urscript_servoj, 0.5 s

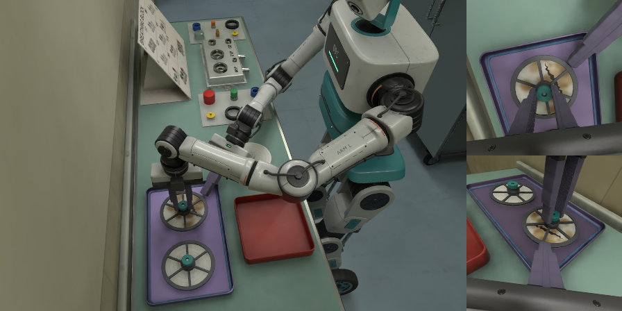R joints 39 -2 -61 85 -164 52 21, 531 205 901, 56 62 -56, 74 -67 0, 0. L joints 74 29 -64 59 -111 98 -62, 597 262 920, 0 0 -100, -100 -3 0, 27. Torso joints 391. Camera 497 879 1813, -5 -66 -75, -100 8 0
servoj([0.6802, -0.0297, -1.0579, 1.4912, -2.8568, 0.9034, 0.3581]) # right
rq_move(255) # right
servoj([1.2888, 0.5035, -1.1210, 1.0382, -1.9447, 1.7056, -1.0848]) # left
rq_move(201) # left
set_torso([0.391])

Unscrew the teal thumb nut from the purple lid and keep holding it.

servoj([0.6813, -0.0309, -1.0588, 1.4843, -2.8528, 0.9068, 0.3569]) # right
servoj([1.2597, 0.4827, -1.0476, 1.0239, -2.0023, 1.7355, -0.0343]) # left
rq_move(218) # left
